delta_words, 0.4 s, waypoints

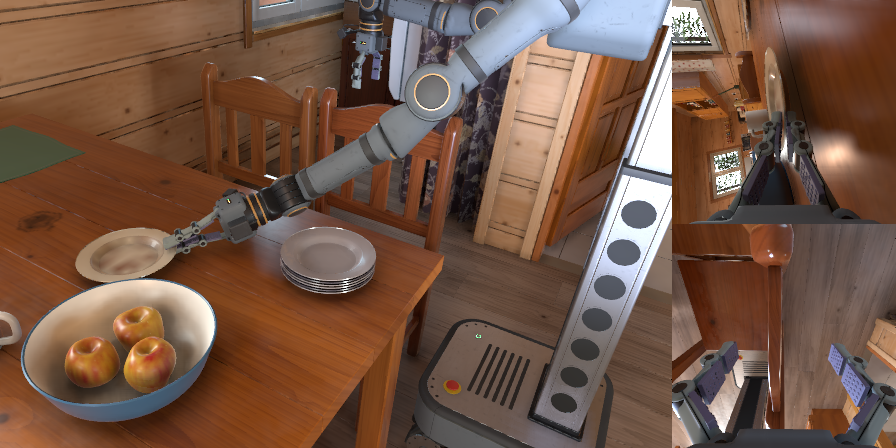R 113 435 1530, 0 100 0, 50 0 86, 106. L -261 545 814, -89 31 -34, 29 95 11, 4. Camera 574, 3 51 86, 100 -6 0

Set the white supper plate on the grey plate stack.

R right 0 tipaway 0 L right 3 up 8 away 4 ccw 1 close 4
